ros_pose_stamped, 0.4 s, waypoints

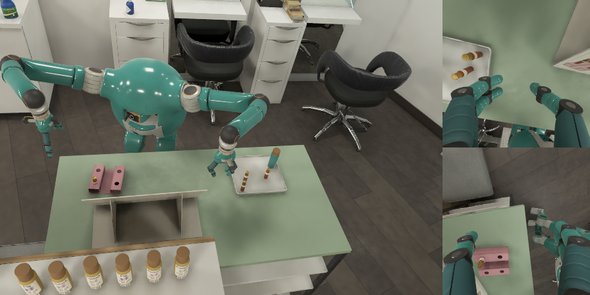R 422 -293 149, -8 6 -99, -98 -17 7, 126, tips 0 -75 145, 12 74 147, -12 74 147. L 435 414 121, -1 -1 -100, 44 -90 0, 44, tips 0 31 146, 12 -30 147, -12 -30 147. Base. Camera 1370 344 1265, -69 4 -73, -9 99 13
right_pose: {position: {x: 0.4222, y: -0.2925, z: 0.1488}, orientation: {x: 0.763, y: -0.644, z: -0.052, w: 0.003}}
right_gripper: {position: 0.1261}
right_thumb: {thumb_x: 0.0000, thumb_y: -0.0748, thumb_z: 0.1455}
right_index: {index_x: 0.0115, index_y: 0.0736, index_z: 0.1469}
right_middle: {middle_x: -0.0115, middle_y: 0.0736, middle_z: 0.1470}
left_pose: {position: {x: 0.4351, y: 0.4137, z: 0.1210}, orientation: {x: 0.974, y: 0.225, z: -0.007, w: 0.001}}
left_gripper: {position: 0.0444}
left_thumb: {thumb_x: 0.0000, thumb_y: 0.0313, thumb_z: 0.1455}
left_index: {index_x: 0.0115, index_y: -0.0302, index_z: 0.1468}
left_middle: {middle_x: -0.0115, middle_y: -0.0303, middle_z: 0.1468}
base: {forward: 0.0000, left: 0.0000, turn_left: 0.000}

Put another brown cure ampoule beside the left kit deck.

right_pose: {position: {x: 0.4219, y: -0.2924, z: 0.1486}, orientation: {x: 0.763, y: -0.644, z: -0.051, w: 0.003}}
right_thumb: {thumb_x: 0.0000, thumb_y: -0.0745, thumb_z: 0.1454}
right_index: {index_x: 0.0115, index_y: 0.0729, index_z: 0.1469}
right_middle: {middle_x: -0.0115, middle_y: 0.0735, middle_z: 0.1471}
left_pose: {position: {x: 0.4196, y: 0.5054, z: 0.1148}, orientation: {x: 0.975, y: 0.224, z: -0.007, w: -0.001}}
left_gripper: {position: 0.0440}
left_thumb: {thumb_x: 0.0000, thumb_y: 0.0315, thumb_z: 0.1455}
left_index: {index_x: 0.0115, index_y: -0.0297, index_z: 0.1467}
left_middle: {middle_x: -0.0115, middle_y: -0.0296, middle_z: 0.1468}
base: {forward: -0.0001, left: 0.0001, turn_left: 0.000}
